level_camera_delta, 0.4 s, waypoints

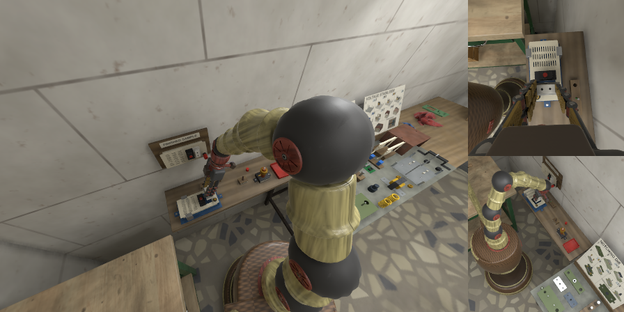R -127 685 370, -32 94 -14, -40 0 92, 42. Camera 1718, 0 76 65, 100 0 0

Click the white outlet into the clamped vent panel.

R493524497499497501487
